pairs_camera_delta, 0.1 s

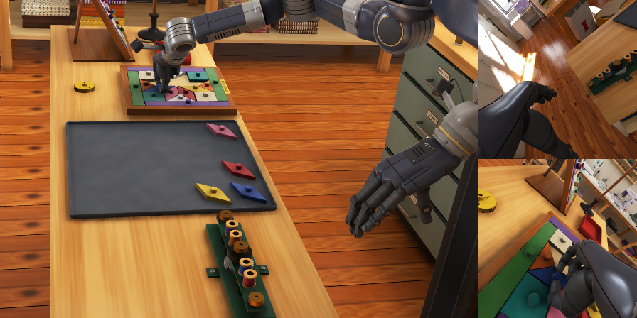R -209 -186 1945, -11 83 54, -29 -55 79, 6, tips 17 32 106, 19 60 108, 6 44 65, -10 42 58, -22 41 53. L 222 87 1070, -10 87 49, 97 -3 25, 96, tips 15 12 123, 21 -106 124, 4 -106 125, -13 -107 122, -28 -104 102. Base. Camera 827, 10 -87 -49

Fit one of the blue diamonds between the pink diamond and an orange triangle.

R: position x=+1 y=-5 z=-3 grip=+5 thumb thumb_x=+0 thumb_y=-4 thumb_z=+1 index index_x=+0 index_y=+3 index_z=+0 middle middle_x=+0 middle_y=+0 middle_z=+0 ring ring_x=+0 ring_y=-1 ring_z=+1 little little_x=+0 little_y=+0 little_z=+0 | L: position x=+0 y=+0 z=+0 rotation rx=+0.0 ry=+0.0 rz=+0.0 | base forward=+0 left=+0 turn_left=+0.0
